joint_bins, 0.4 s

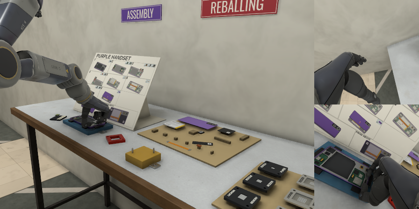R joints -26 -42 14 116 -10 -40 48, 294 -223 19, 6 16 -99, 94 -35 0, 12, tips 18 27 107, 18 63 108, 6 45 62, -10 42 56, -22 42 51. L joints 60 91 -54 101 75 -96 35, 493 279 445, 0 0 -100, -100 0 0, 96, tips 15 12 123, 21 -106 124, 4 -106 125, -13 -107 122, -28 -104 102. Torso joints 670. Base. Camera -424 -785 335, 89 38 -25, 40 -92 1

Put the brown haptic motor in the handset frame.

120 119 138 148 139 115 125 24 127 131 127 128 129 128 128 126 134 128 128 132 128 126 131 128 128 128 128 128 128 128 255 128 128 128 128 128 128 128 128 128 128 128 128 128 128 128 127 128 128 128
